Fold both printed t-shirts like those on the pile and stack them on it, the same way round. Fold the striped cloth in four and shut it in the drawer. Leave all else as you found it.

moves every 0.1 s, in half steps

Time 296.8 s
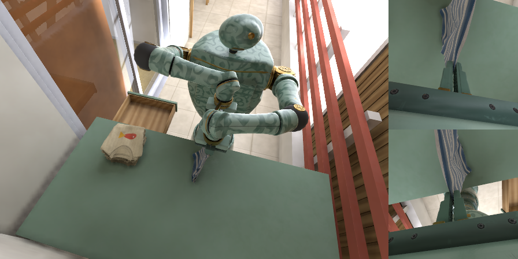C555 R537676377497599490403500526005e470611404 L528675345502600510596500474004e596633359

R500450500e505444523 L500450500e495444518
R498456501e504450517 L498456501e497450517
R501456502e504452514 L500458500e496450515
R501456502e504452514 L500456500e497448517
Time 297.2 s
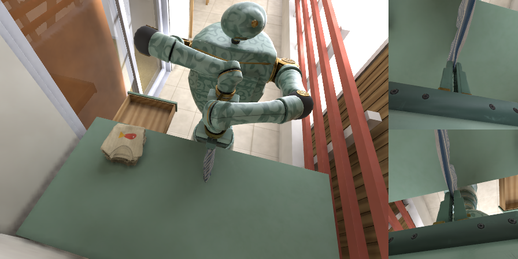C555 R537665377497599490403500526005e472599408 L528665345503599510596500474004e595622362

R501460502e503454512 L500460500e497454514
R500458500e503454512 L500456500e497452514
R500456500e503452512 L500456500e497450514
R501456502e505454511 L501458502e496452512
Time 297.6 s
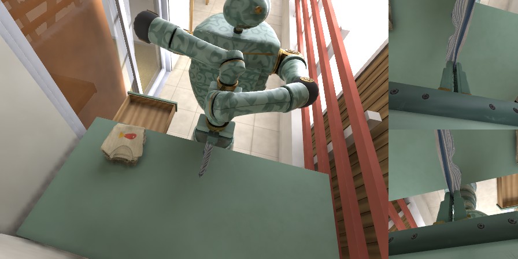C555 R537656377497599490403500526005e473589410 L528656345503599510596500474004e594611365

R501460502e504456509 L500460500e496456512
R501460502e504458509 L500458500e495456511
R500462500e503458508 L500462500e495456511
R500458500e503456508 L500460500e495454511
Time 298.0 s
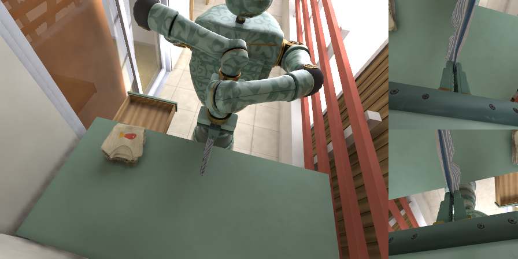C555 R537648377497599490403500526005e474580412 L528648345503599510596500474004e593601368

R501456502e503454508 L500458500e495454511
R501462502e504456507 L500462500e495456511
R500474500e502464503 L500474500e497462507
R500486500e501478502 L500486500e498476504
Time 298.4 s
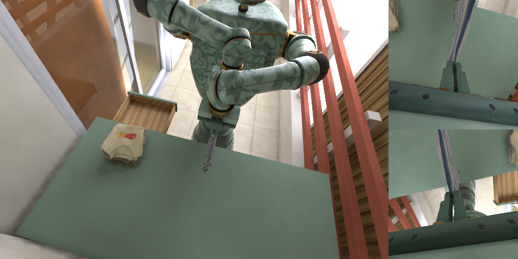C555 R537640377497599490403500526005e475571414 L528640345503600510596500474004e592592370

R500494500502500499500e501490502
hold
hold
R499498503
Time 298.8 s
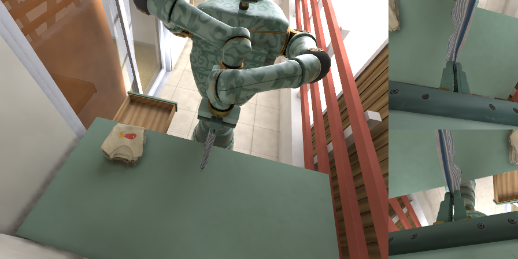C555 R537639376498600491403500526005e475569414 L528639345502599510596500474004e592591370

hold
L500498500
hold
hold
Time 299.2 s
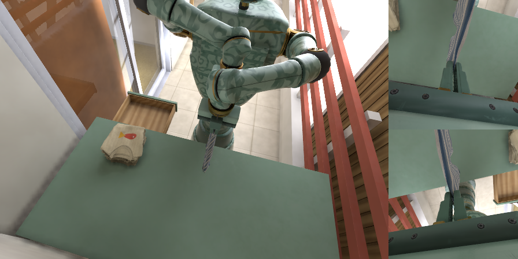C555 R537639377498600491403500526005e475569414 L528639345502599510596500474004e592591370

hold
R501498502
hold
hold
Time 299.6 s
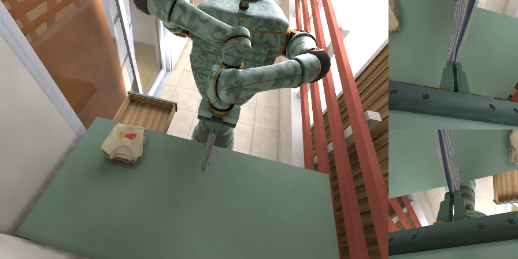C555 R537639377498600491403500526005e475569414 L528639345502600510596500474004e592591370

hold
hold
hold
B500500497
B501500491
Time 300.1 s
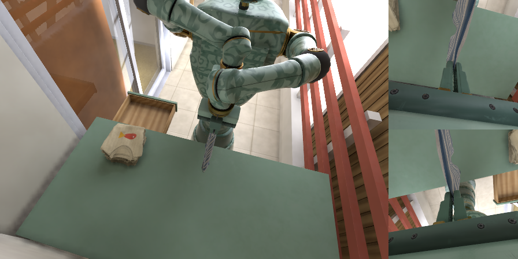C555 R537639377498600491404500526005e475569414 L528639345502600510596500473004e592590370

B501500483
B502500476
B502499470
B503499464
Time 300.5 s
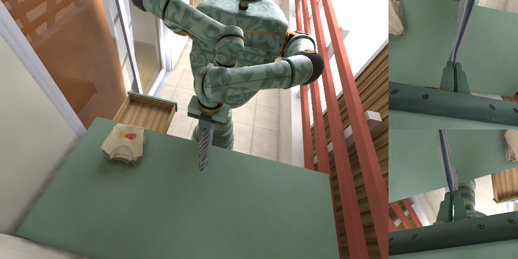C555 R532639377497600491405500532005e471569419 L521639346503600510595500468004e585590367

B503499458
B503499452
B504499446
B505499441
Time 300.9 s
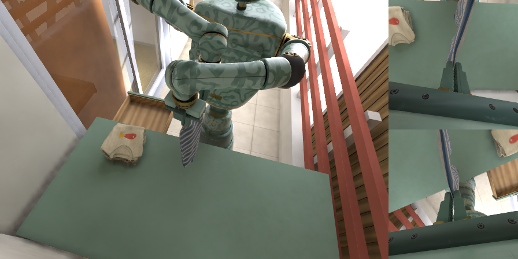C555 R518639381496600491411500546005e465569431 L502639352504599509589500454004e570590363

B505499437
B505499432
B505499428
L501498502500500500500 B505499424
